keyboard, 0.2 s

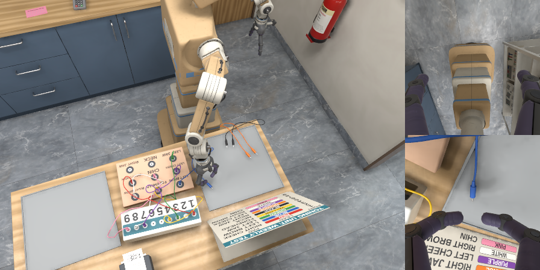R 74 1232 441, 22 95 -23, 71 1 71, 23, tips 0 -20 130, 0 19 131. L 327 1123 1188, 0 100 0, 27 0 -96, 126, tips 0 75 146, 0 -74 147. Base. Camera 1310, 3 88 48, 100 -3 0

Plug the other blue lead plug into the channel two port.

R> d1 f6
